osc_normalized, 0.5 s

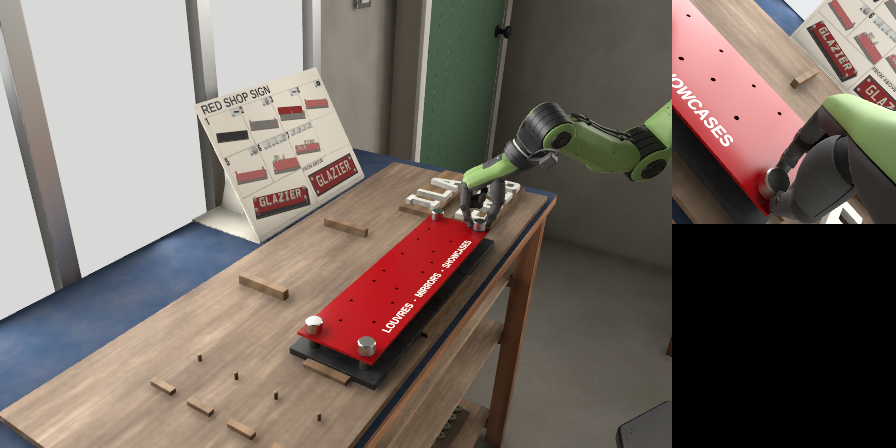R 573 -375 67, 0 0 -100, 74 -68 0, 7, tips 10 31 125, 17 60 126, 6 45 69, -10 42 62. Base. Camera 1312 390 579, -43 -78 -45, -88 48 1

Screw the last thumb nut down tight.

[0.000, 0.000, 0.000, 0.000, 0.000, 0.000, 0.67, -0.051, -0.109, 0.019, 0.013, 0.108, 0.024, 0.000, 0.000, 0.000, 0.000, 0.000, 0.000, 0.000, 0.000, 0.000]
